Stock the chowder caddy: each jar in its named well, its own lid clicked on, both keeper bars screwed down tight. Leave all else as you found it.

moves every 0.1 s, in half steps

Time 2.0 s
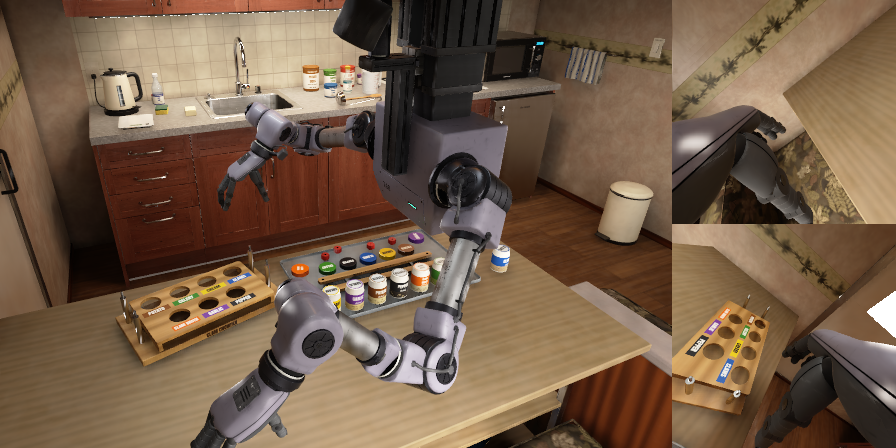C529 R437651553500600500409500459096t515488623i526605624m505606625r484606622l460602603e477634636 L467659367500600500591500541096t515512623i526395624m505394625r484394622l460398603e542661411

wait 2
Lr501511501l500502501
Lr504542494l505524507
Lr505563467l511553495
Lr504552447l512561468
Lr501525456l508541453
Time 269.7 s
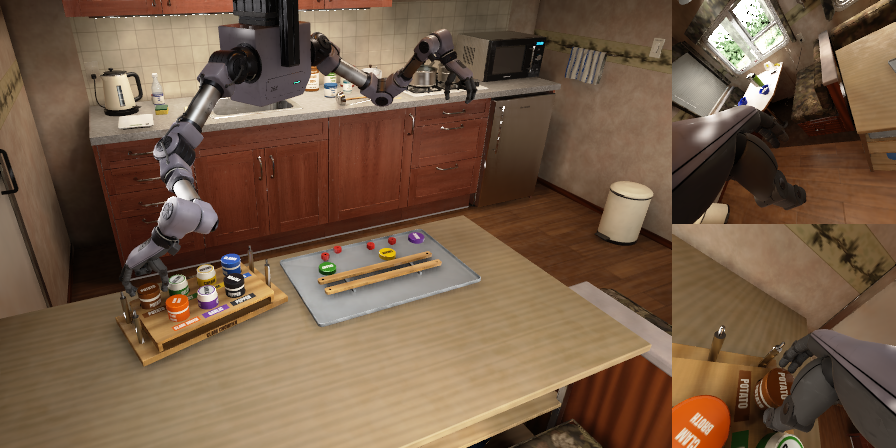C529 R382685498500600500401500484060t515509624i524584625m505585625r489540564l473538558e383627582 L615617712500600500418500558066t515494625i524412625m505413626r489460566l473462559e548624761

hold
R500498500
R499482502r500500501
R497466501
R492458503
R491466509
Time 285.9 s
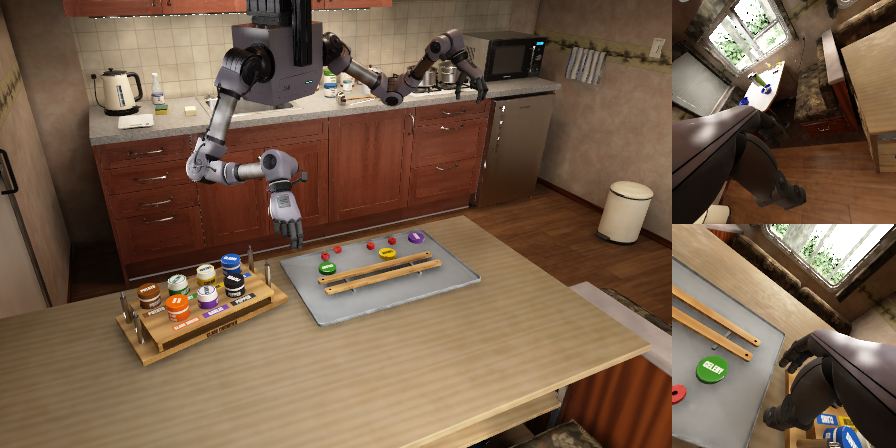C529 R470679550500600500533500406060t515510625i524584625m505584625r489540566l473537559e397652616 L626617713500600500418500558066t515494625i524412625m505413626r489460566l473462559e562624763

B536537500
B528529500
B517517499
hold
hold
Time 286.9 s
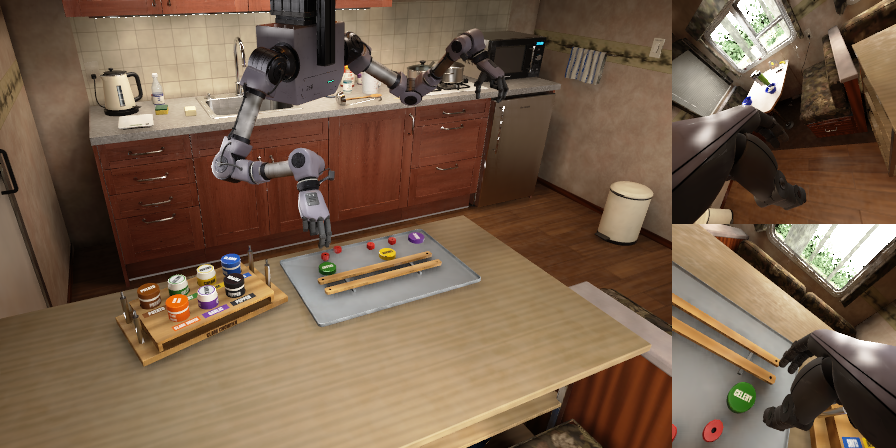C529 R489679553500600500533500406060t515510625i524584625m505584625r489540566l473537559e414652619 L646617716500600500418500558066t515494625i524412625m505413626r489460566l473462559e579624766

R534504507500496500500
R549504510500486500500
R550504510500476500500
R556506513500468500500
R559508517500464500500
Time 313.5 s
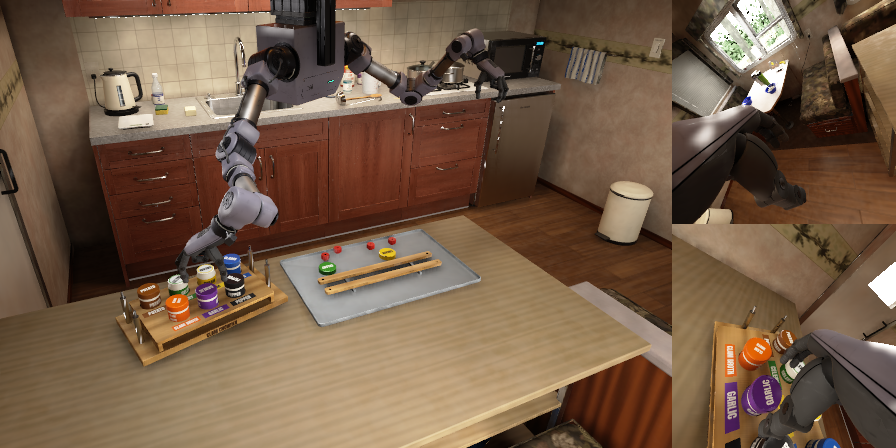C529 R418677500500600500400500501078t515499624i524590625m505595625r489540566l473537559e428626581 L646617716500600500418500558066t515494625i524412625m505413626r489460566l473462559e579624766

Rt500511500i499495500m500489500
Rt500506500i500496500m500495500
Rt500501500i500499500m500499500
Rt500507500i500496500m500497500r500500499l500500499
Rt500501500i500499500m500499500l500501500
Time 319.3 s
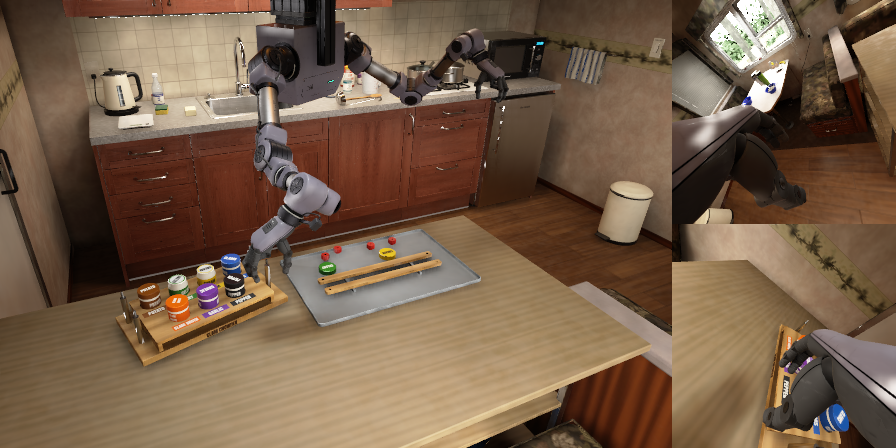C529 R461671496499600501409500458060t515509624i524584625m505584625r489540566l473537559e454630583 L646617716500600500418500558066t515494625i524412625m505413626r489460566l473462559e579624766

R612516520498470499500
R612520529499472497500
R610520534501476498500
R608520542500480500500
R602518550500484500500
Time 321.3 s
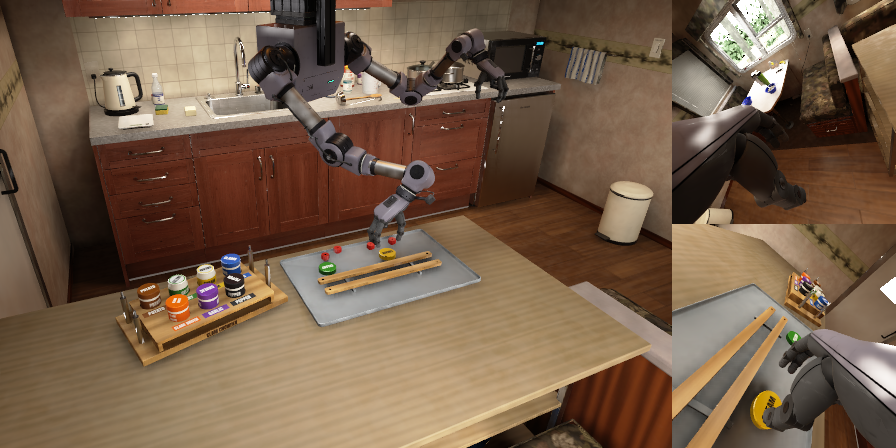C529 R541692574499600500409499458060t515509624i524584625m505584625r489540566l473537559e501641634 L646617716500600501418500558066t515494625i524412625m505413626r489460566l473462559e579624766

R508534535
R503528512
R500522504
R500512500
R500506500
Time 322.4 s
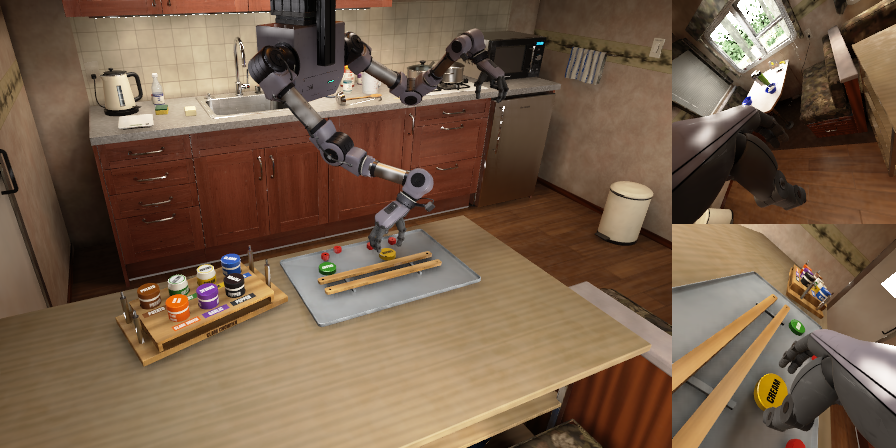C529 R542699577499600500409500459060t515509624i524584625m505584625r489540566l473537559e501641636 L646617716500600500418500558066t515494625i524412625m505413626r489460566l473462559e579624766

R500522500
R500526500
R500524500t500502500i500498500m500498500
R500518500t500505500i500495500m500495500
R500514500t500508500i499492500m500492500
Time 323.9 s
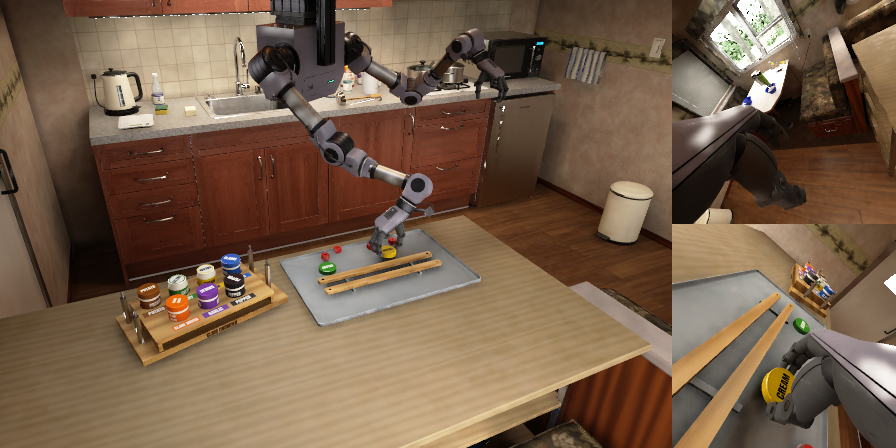C529 R542701574500600500409500458046t515516624i523577625m505578625r489540560l473537555e501641634 L646617716500600500418500558066t515494625i524412625m505413626r489460566l473462559e579624766

R483444432500484500500r500501497l500501498
R474444415500474500500
R463446410500468500500
R448450413500462500500r500501499l500501498
R439456423500462500500
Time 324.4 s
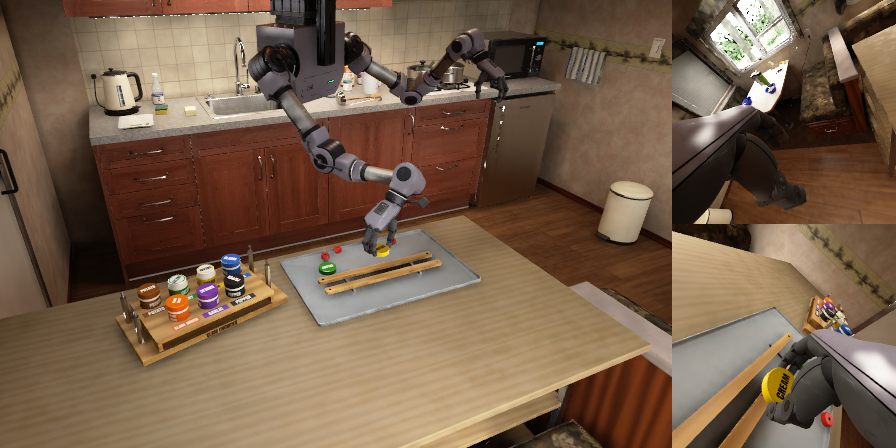C529 R532687553500600500423500436046t515516624i523577625m505578625r488541557l473539552e494644626 L646617716500600500418500558066t515494625i524412625m505413626r489460566l473462559e579624766

R426460432500460500500
R417460441500462500500r500501499l500501499
R410464455499468502500
R412466465499474502500
R428474479500486500500
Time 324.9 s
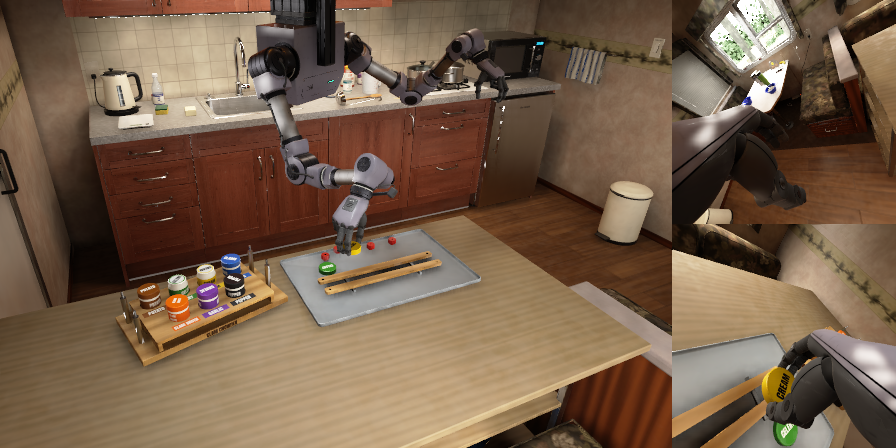C529 R510678541499600500445500417046t515516624i523577625m505577625r488542556l472540551e473653619 L646617716500600500418500558066t515494625i524412625m505413626r489460566l473462559e579624766

R451484488
R476492495500500500500
hold
hold
R500500500
B499500499
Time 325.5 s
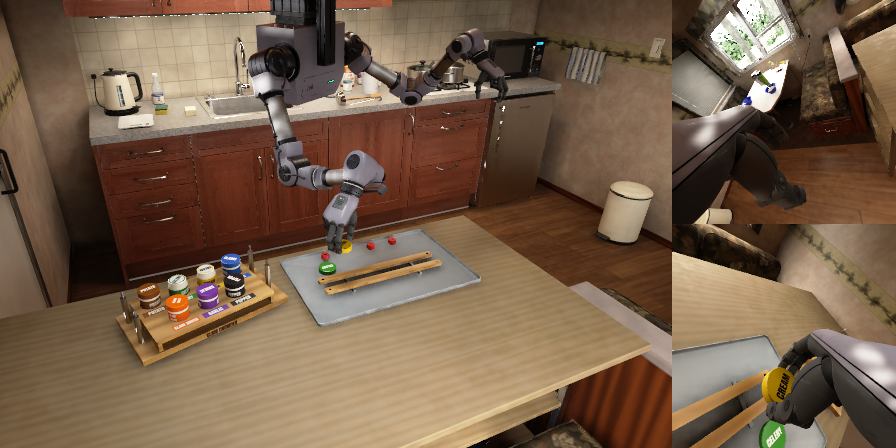C529 R506676540500600500445500416046t515516624i523577625m505577625r488543556l472540551e467654618 L646617716500600500418500558066t515494625i524412625m505413626r489460566l473462559e579624766

B496501490
B490504473
B483508454
B479510441
B477511436
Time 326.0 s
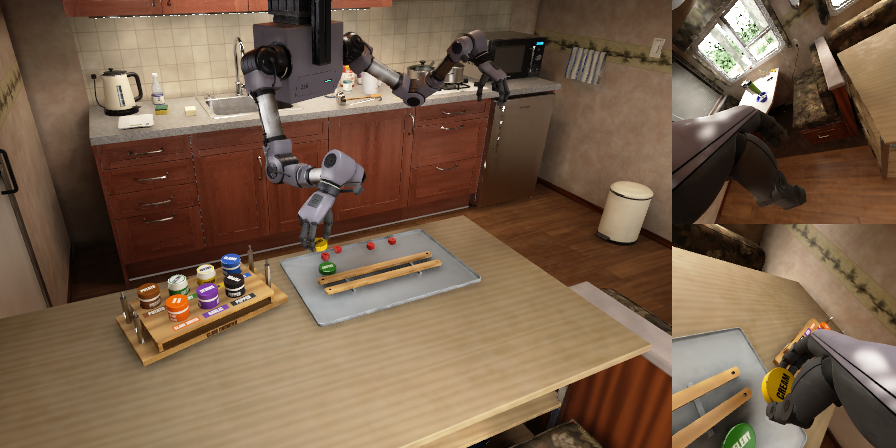C529 R484676543500600500436500423046t515516624i523577625m505577625r488543556l472540551e454654624 L643617702500600500426500567066t515494625i524412625m505413626r489460566l473462559e582624759

B479510440
B482508451
B488505468
hold
hold
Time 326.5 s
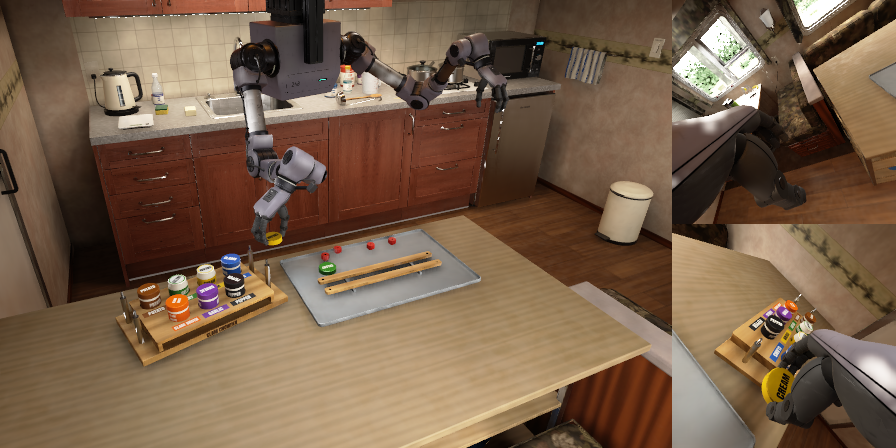C529 R456676550500600500425500433046t515516624i523577625m505577625r488543556l472540551e438654635 L637617684500600500436500577066t515494625i524412625m505413626r489460566l473462559e585624749

Rt504529493l500501500
hold
hold
R486492491
R469486481500496500500
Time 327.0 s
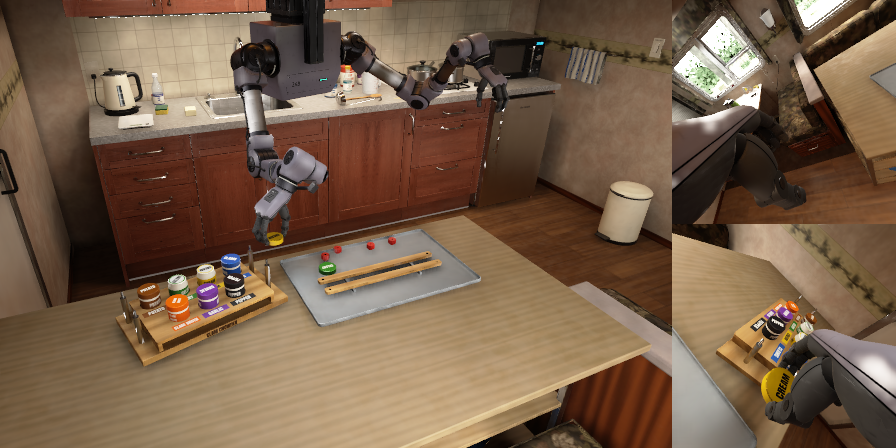C529 R456676549500600501426500433046t516516624i523577625m505577625r488542556l472541551e438654634 L637617684501600500436500577066t515494625i524412625m505413626r489460566l473462559e585624749

R448484469500486500500
R436490461500474500500
R424492455500466500500
R426494456500466500500
R441496466500472500500
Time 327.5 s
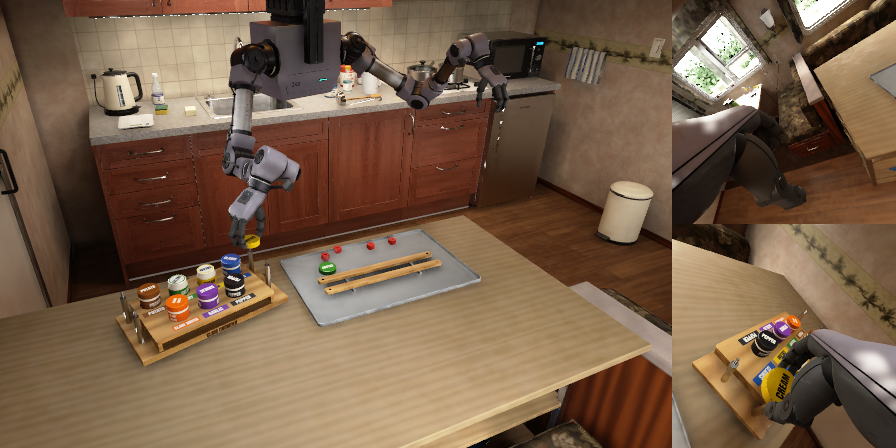C529 R439673539499600501442500419046t516516624i523577625m505577625r488543556l472541551e417651628 L637617684500600500436500577066t515494625i524412625m505413626r489460566l473462559e585624749

R456498472498480499500
R459500474498480499500
R450500470500478500500
R436502461500472500500
R428506455500468500500
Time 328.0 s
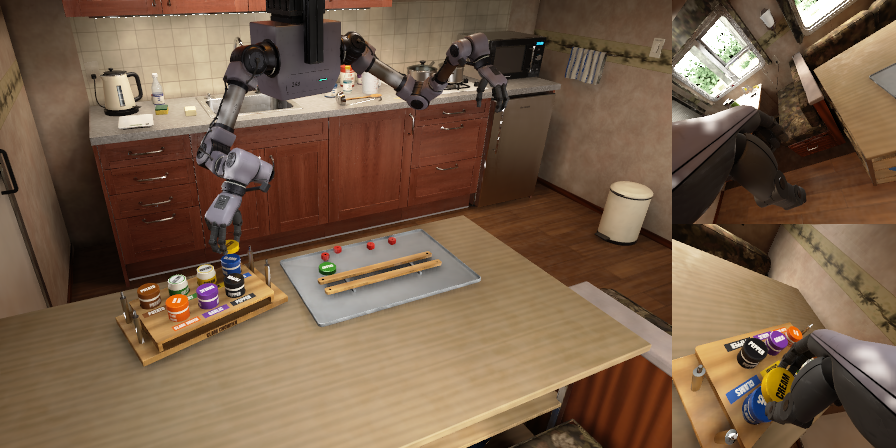C529 R426673532499600501460500408046t516516624i523577625m505577625r488542556l472541551e398644625 L637617684500600500436500577066t515494625i524412625m505413626r489460566l473462559e585624749

R427512457498474499500
R436516463498484499500
R456528475t502529492
R476534484500498500500
R492530494
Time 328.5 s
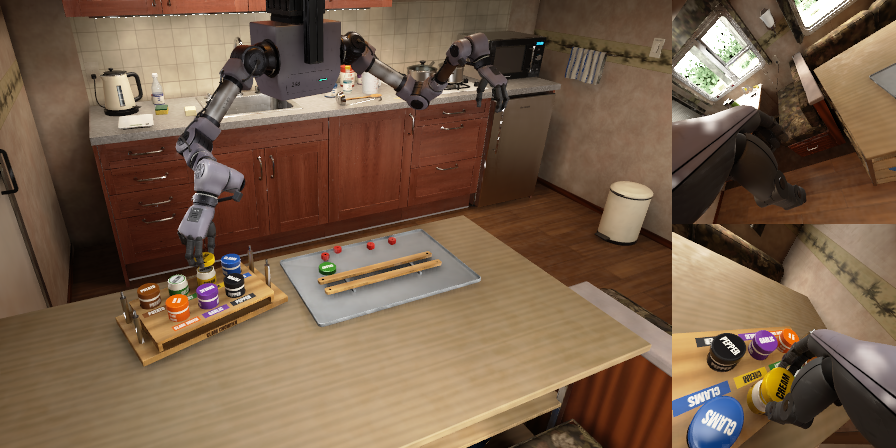C529 R413678524499600500473500404046t516516624i523577625m505577625r488543556l472541551e386636623 L637617684500600500436500577066t515494625i524412625m505413626r489460566l473462559e585624749

R496518498
R500508500
hold
R500500500
hold
hold
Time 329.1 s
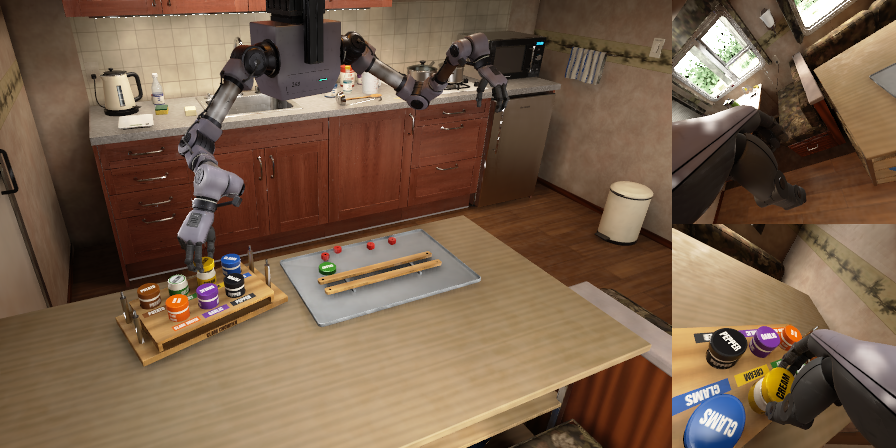C529 R412681523499600500473500404046t516516624i523577625m505577625r488543556l472541551e387637623 L637617684501600500436500577066t515494625i524412625m505413626r489460566l473462559e585624749

hold
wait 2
R502500496508500497500
R501502494518500495500
R501502489522500495500
R500504491520500494500
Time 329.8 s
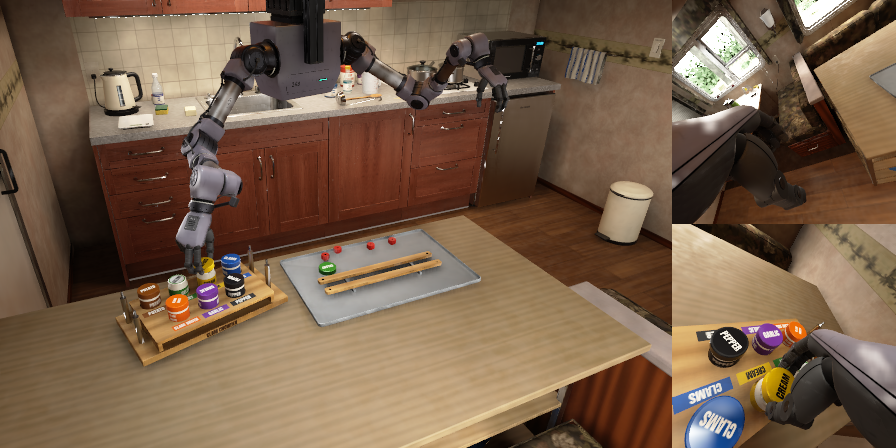C529 R412682522503599512473512404046t516516624i523577625m505577625r488543556l472541551e391636619 L637617684501600500436500577066t515494625i524412625m505413626r489460566l473462559e585624749

R500506496515500496500
R501508498508500497500t501529493
R501508503
R501506507
R500504509496500503500
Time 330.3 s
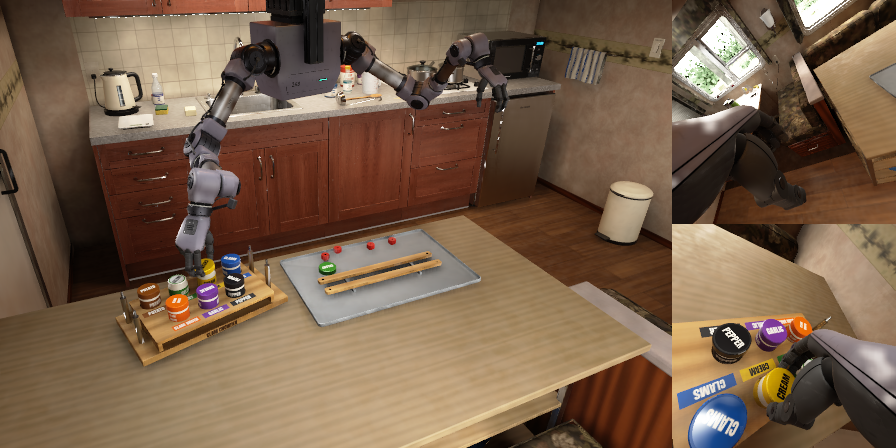C529 R413683523505598517473518405046t514516624i523577625m505577625r488543556l472541551e393635617 L637617684500600500436500577066t515494625i524412625m505413626r489460566l473462559e585624749

R503504508492500503500
R503504508485500504500
R501506507480500506500
R500506504480500506500
R500506500485500504500
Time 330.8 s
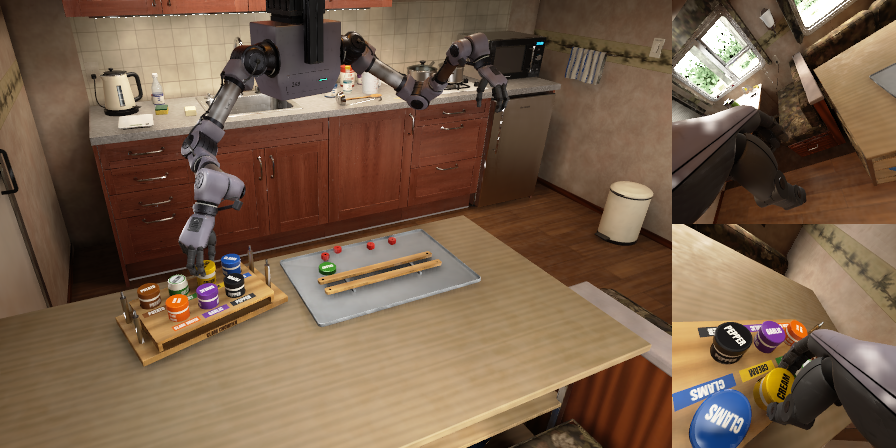C529 R413685524500600503473503404046t514516624i523577625m505577625r488543556l472541551e390638623 L637617684500600500436500577066t515494625i524412625m505413626r489460566l473462559e585624749

Rt504529493i499485498
hold
R500500500498500499500
R500500500
hold
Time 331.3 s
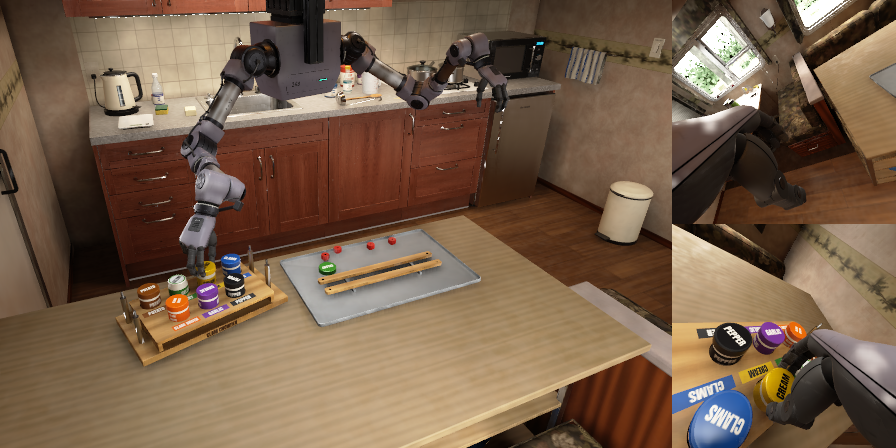C529 R413685524500600500473500404046t515516624i523577626m505577625r488543556l472541551e389639624 L637617684501600500436500577066t515494625i524412625m505413626r489460566l473462559e585624749

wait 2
R500502500
hold
R500504500
Rt503523495i499489498m500488497
R500502500t501508499i500496499m500496499
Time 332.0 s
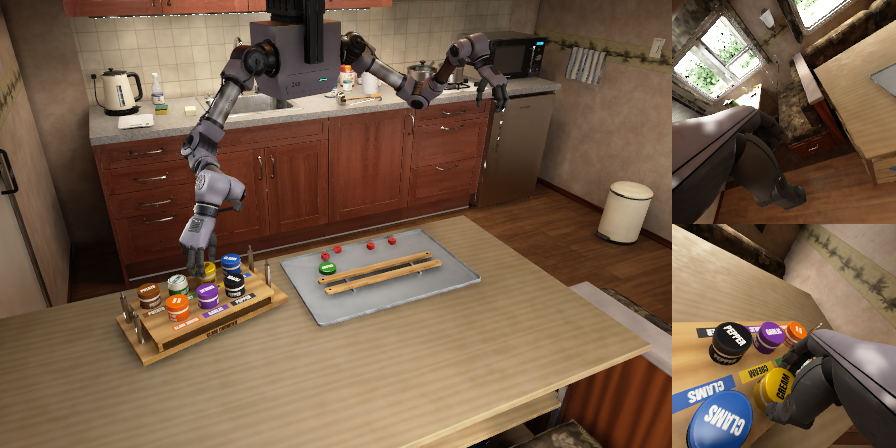C529 R413685523500600500473500404046t515516624i523577626m505577625r488543556l472541551e389639624 L637617684501600500436500577066t515494625i524412625m505413626r489460566l473462559e585624749

Rt500499500i500501500m500501500
hold
Ri500501500m500501500
Rt499500500i500501500m500501500
Rt500498500i500503500m500503500
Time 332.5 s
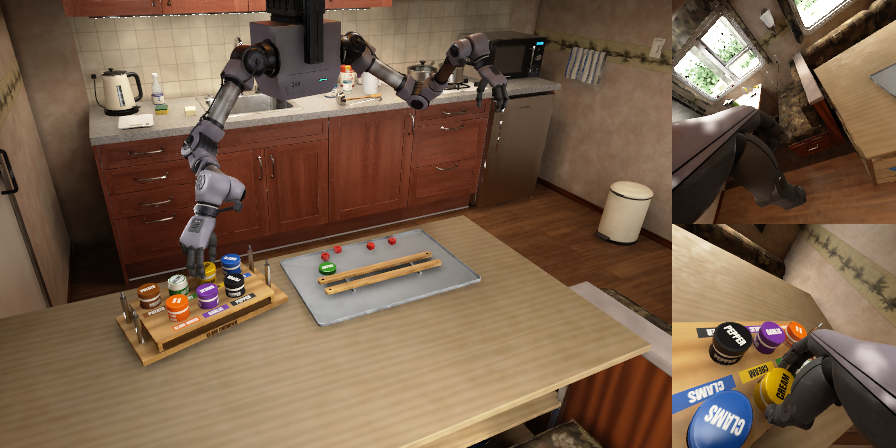C529 R413685523500600500473500404051t515514624i523579626m505579625r488543556l472541551e389639624 L637617684500600500436500577066t515494625i524412625m505413626r489460566l473462559e585624749

Rt500493500i501506500m500507500r500499503l500499502
Rt500494500r500499505l501498505
Rt500497500i500503500m500503500r500499505l501497505
Rm500499500r500499506l501498506
Rt500501500r500499505
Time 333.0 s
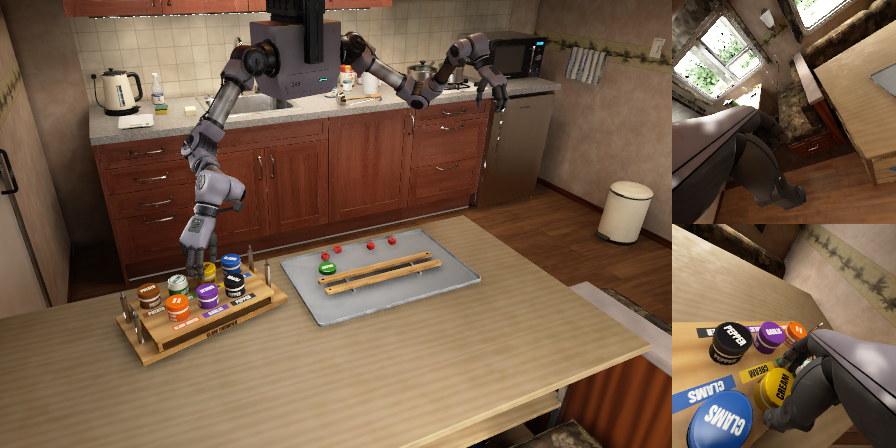C529 R413685523500600500473500404062t515508624i524584626m505585625r489541562l473538556e389639624 L637617684501600500436500577066t515494625i524412625m505413626r489460566l473462559e585624749

Rt500501500r500499504l500500503
hold
R500498500
R498482499
R496466498
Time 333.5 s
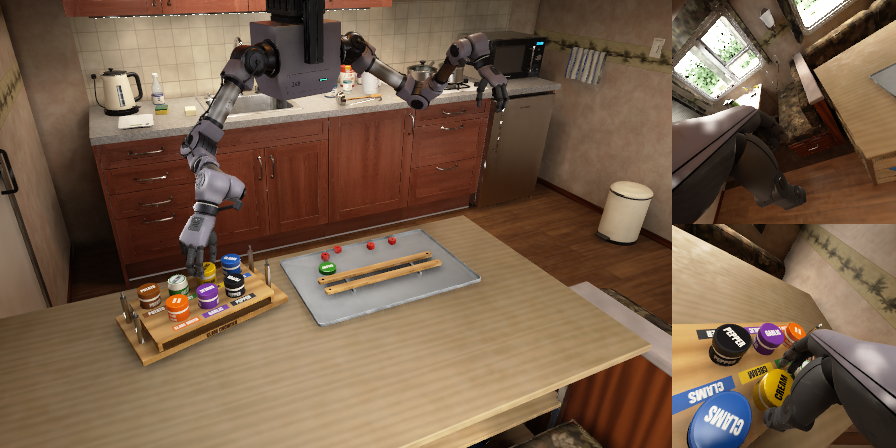C529 R413683523500600500473500404060t515509624i524584626m505584625r489540566l473538559e389638624 L637617684501600500436500577066t515494625i524412625m505413626r489460566l473462559e585624749

R491458496
R488466497
R490478498
hold
hold
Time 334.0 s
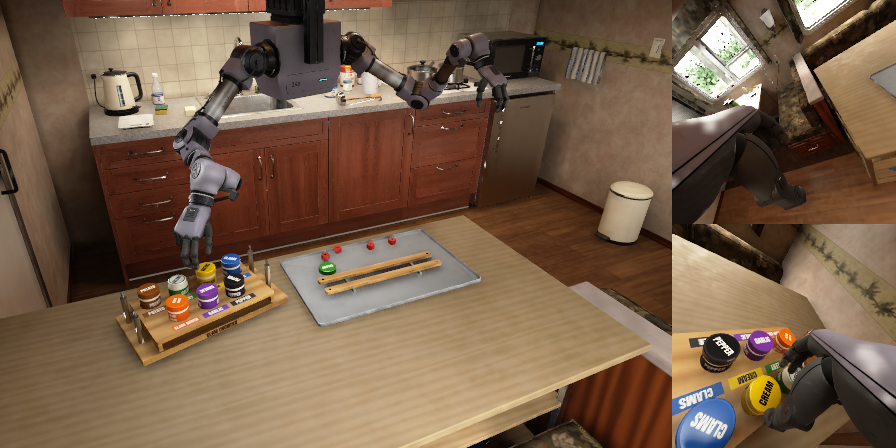C529 R411677523500600500473500404060t515509624i524584626m505584625r489540566l473538559e384634623 L637617684500600500436500577066t515494625i524412625m505413626r489460566l473462559e585624749

hold
hold
Rt516509501i501510499m500504501r500500502
Rt542530494i502523496m500517502r500499516l500499506
Rt554553478i505544484m500544495r499525548l499509530
Rt539569461i505547475m500560479r494576548l491546544
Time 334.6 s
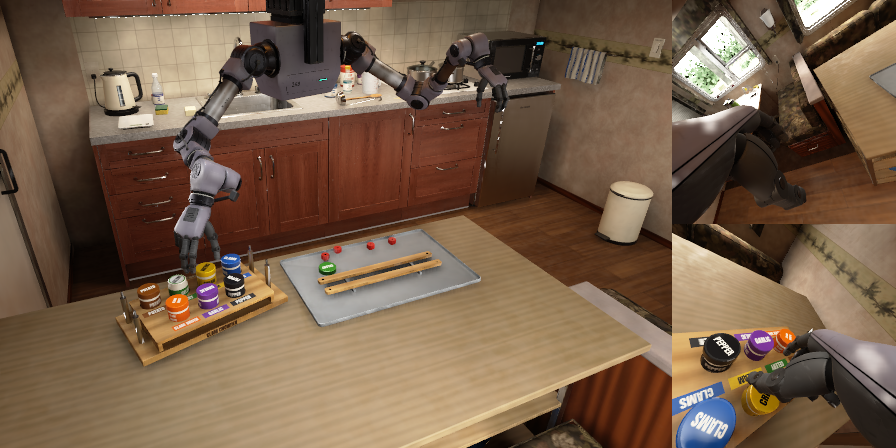C529 R411677523500600500473500404056t565545614i527617618m505614626r489546599l473538578e384634623 L637617684501600500436500577066t515494625i524412625m505413626r489460566l473462559e585624749

Rt498571455i504531480m500544481r492598520l485576527
Rt482548469i502514489m500522486r492583485l485572501
Rt485521487i501506494m500508493r497531485
Rt498499502i499494507m500498502r499507494l497513490
Rt498484510i496463524m500462518r502477514l500498501
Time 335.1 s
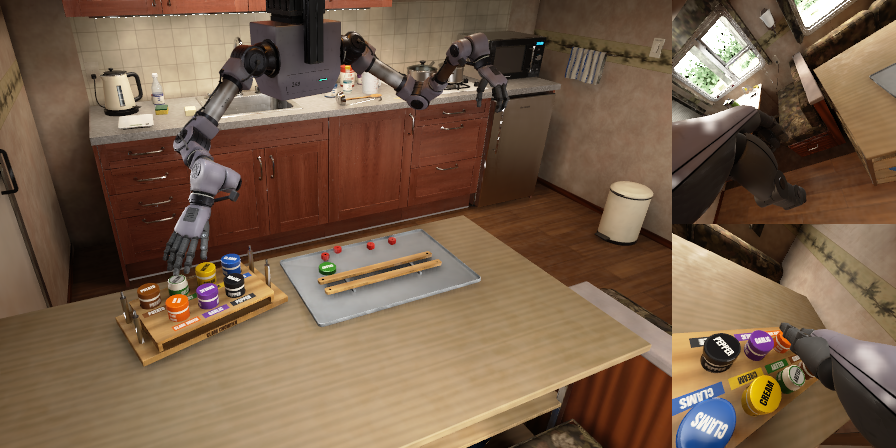C529 R411677523500600500473500404027t559600578i530638604m505647609r481637605l457617591e384634623 L637617684500600500436500577066t515494625i524412625m505413626r489460566l473462559e585624749

Rt489471512i492429528m500412506r506434512l508462513
Rt475459507i492420516m500405470r508407479l515428495
Rt467456496i495447501m500435450r506426453l514429471
Rt475469495r502466453l508458460
Rt487484495
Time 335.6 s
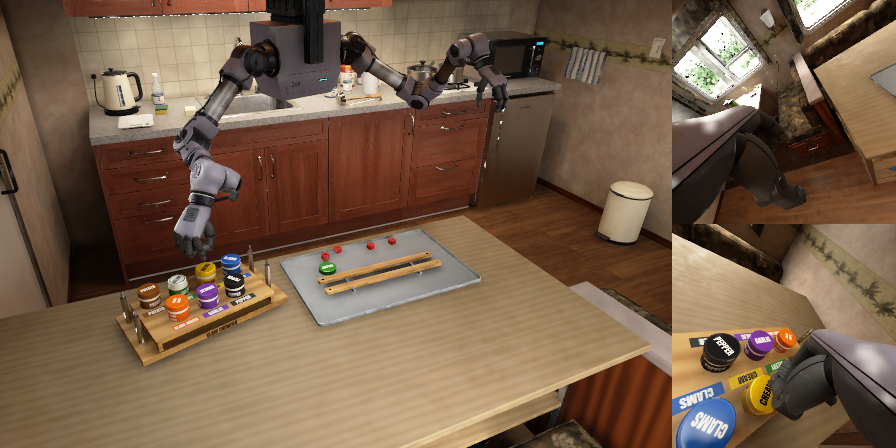C529 R411677523500600500473500404000t531550587i520541622m505544577r489540572l473538568e384634623 L637617684500600500436500577066t515494625i524412625m505413626r489460566l473462559e585624749

Ri500502501m500499495r500499493
R498502499t492495494m500500498r500500496l500500495
R500510500t492495495l500500496
R500520500t493496493
R500526500t493495495r500500499l500500498
